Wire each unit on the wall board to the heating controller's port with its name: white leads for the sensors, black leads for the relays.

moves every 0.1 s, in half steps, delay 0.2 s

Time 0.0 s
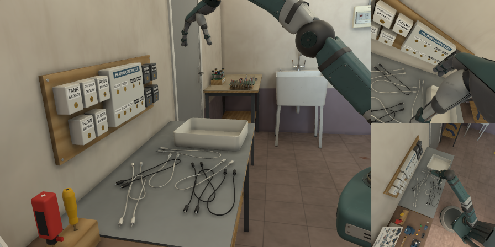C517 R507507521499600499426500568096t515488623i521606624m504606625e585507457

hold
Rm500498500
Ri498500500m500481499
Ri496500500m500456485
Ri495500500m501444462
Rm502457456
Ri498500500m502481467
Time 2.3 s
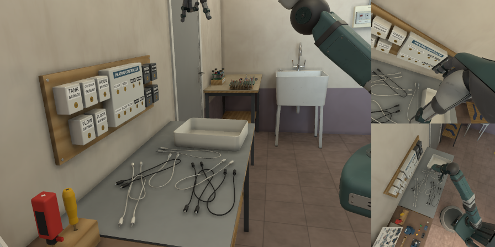C517 R507485521499600499426500568072t515488623i516605624m506544574e581492460

R500456500e500458500
R500458500e501458499
R500460500e503456497
R500460500e503454497
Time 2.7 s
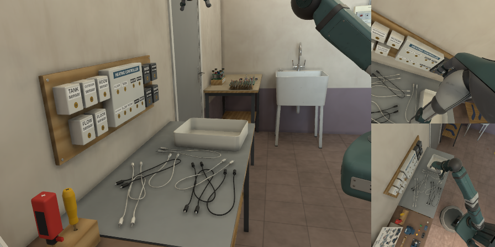C517 R507475521499600499426500568072t515488623i516605624m506544574e581483460

R500464500e513440488
R499476501e522438480
hold
R500498500
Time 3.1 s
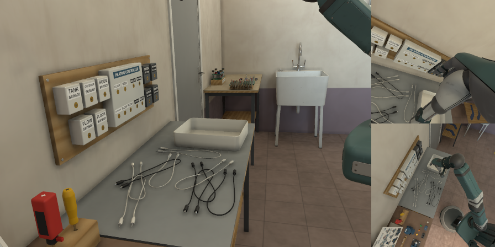C517 R507467521500600499426500568072t515488623i516605624m506544574e583472458

hold
hold
hold
R500508479496506504500t500504501i499496501
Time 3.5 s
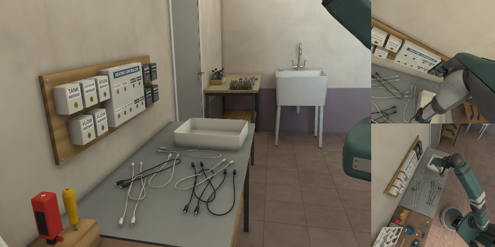C517 R507467521499600499426500568072t515488623i516605624m506544574e584468457

R495522456488512508500t500512501i499489501
R502534431485516511500t500511501i500489501
R510548418484518512500t500512499i500487496
R521562413484518512500t500510494i500487489
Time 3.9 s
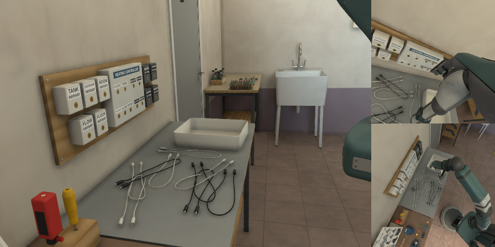C517 R506470515495600494431501572060t515495624i515597625m506544574e590462451

R530570414483518510500t500512487i501486483
R537574415484516509500t500512484i501489486
R541576420484516506500t501511487i501490492
R546578423484514506500t501513493i501490498
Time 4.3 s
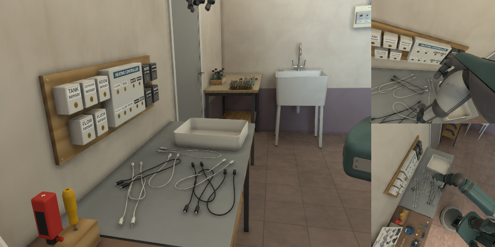C517 R511483496485597484441504580036t516510616i516579612m506544574e607450434

R547576427487512506500i501495500
R547568436488510505500t501505499i501495500
R541560447490508504500t500501499i500498499
R530544462493506501500t500506498i501489496m500500498
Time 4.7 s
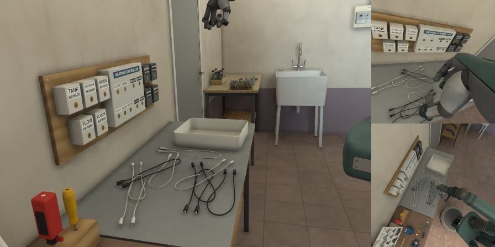C517 R521500479477594476449509585018t517523607i517570608m506544574e623447422

R520530474494504500500t500502500i500498500m500499500
R509514486t501502500m500500501
R502504496t501504499i501497500m500500501
Rt501513495i502487494m500500497
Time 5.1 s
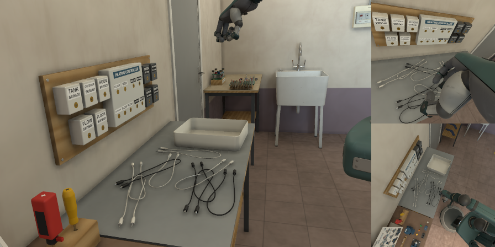C517 R526508472474593473452512587011t517527606i518564606m506543573e631447416

Rt500502500i500498500m500500499
Rt500496502i499506502m500500501
B500500496
B500500489
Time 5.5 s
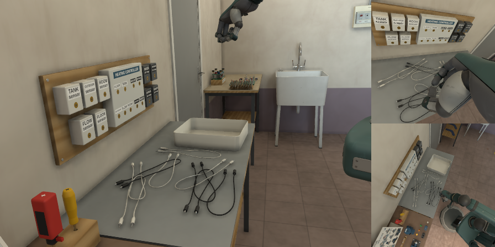C517 R526508472475593472452513587005t518532605i518561606m506543573e632447416

B500500480
B500500473
R501500501 B500500465
B500500458
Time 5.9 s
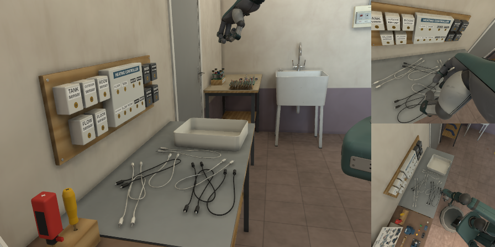C517 R530508477473593474457513589012t518528606i518566607m506544574e632447416

B500500451
B500500445
B500500439
R501500501 B500500434
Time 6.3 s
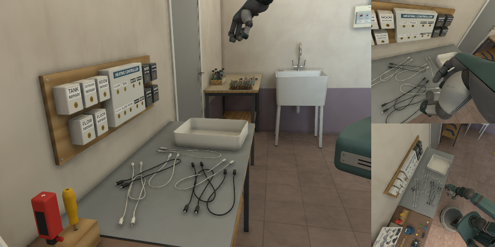C517 R539508490470593477468513594012t518528606i518566607m506544574e633447417

B500500430
B500500426
B500500422
B500500420
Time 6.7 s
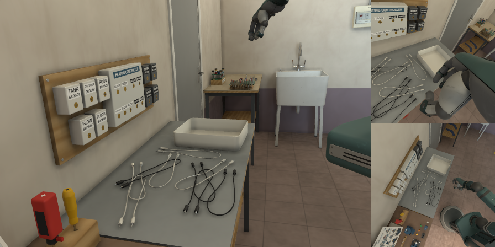C517 R560508510466593485490513599012t518528606i518566607m506544574e635447418

R501500501500502500500 B500500418
B500500417
B500500416
R501498499500500500500 B500500417
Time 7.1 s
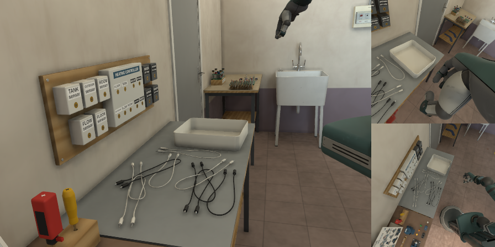C517 R584508524463593492512513598012t518528606i518566607m506544574e636447418

B500500418
R500500500 B500500420
B500500423
B500500427
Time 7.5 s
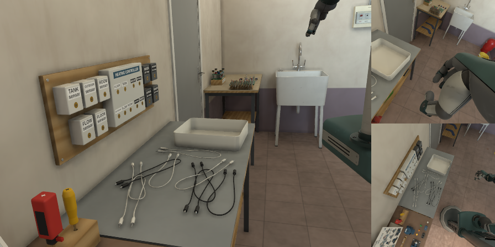C517 R617508535463593503539513591012t518528606i518566607m506544574e639447418

B500500431
B500500435
B500500441
B500500447
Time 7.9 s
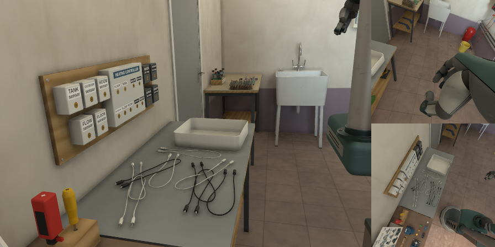C517 R641508536464593510556513582012t518528606i518566607m506544574e640447417

R499500499 B500500454
B500500461
B500500468
B500500475
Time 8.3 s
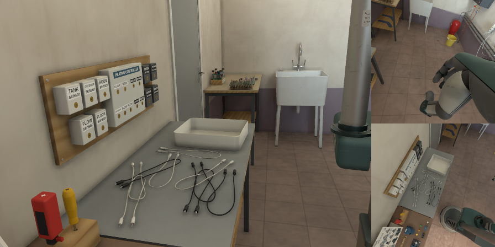C517 R662508533466593516568513572012t518528606i518566607m506544574e641447416

B500500483
R499500501 B500500491
B501500499
B504500508
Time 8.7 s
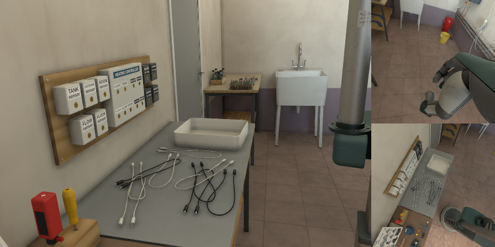C517 R669508532467593518572513568012t518528606i518566607m506544574e642447416

B509500517
R501500501 B514500525
B519501532
R499500501500498500500 B523501540
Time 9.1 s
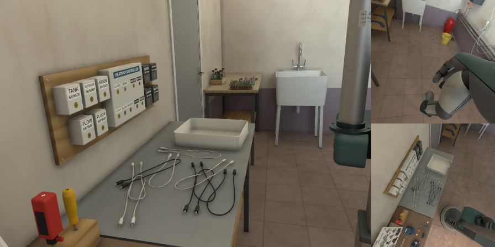C517 R666508535466593517570513570012t518528606i518566607m506544574e643447418

B527501546
B531501552
R501500501500500500500 B534502559
R500500503 B538502566
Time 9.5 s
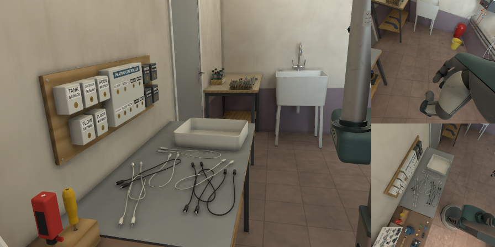C517 R652508549464593511559513580012t518528606i518566607m506544574e646447431

B541503569
B543503573
B545503576
R499500499 B546504579
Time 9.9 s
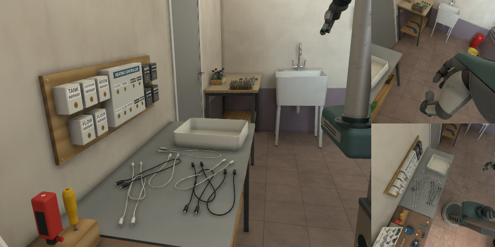C517 R629508566463593504540513591012t518528606i518566607m506544574e649447448

B547504582
B548504582
B549504580
B548504581
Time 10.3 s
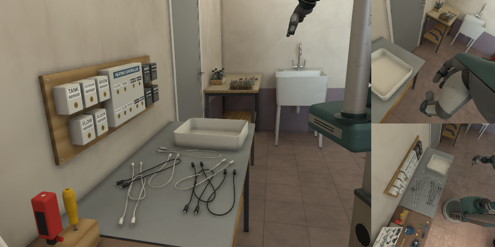C517 R603508577463593496520513597012t518528606i518566607m506544574e647447464

B547504580
B546504578
B545504575
B542503571
